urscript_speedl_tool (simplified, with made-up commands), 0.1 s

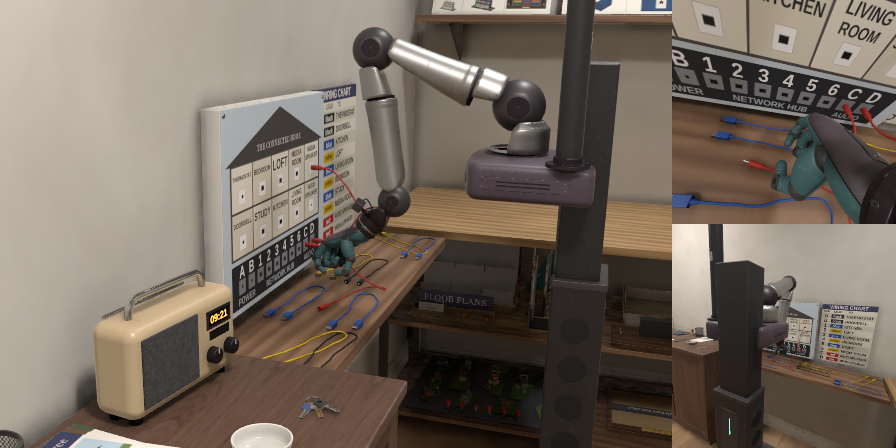R -9 553 1747, -24 92 -31, -81 -1 58, 12, tips 17 28 106, 17 67 108, 7 44 74, -10 40 66, -22 39 59. Base. Camera 624, 0 24 97, 100 -1 0

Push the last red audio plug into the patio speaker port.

speedl(in_tool([0.008, -0.007, 0.060, 0.10, 0.06, -0.06]), a=5)
rq_move(223)
set_thumb([0.000, 0.000, 0.000])
set_index([0.000, 0.000, 0.000])
set_middle([0.000, 0.000, 0.000])
set_ring([0.000, 0.000, 0.000])
set_little([0.000, 0.000, 0.000])
set_base([0.000, 0.000, 0.00])
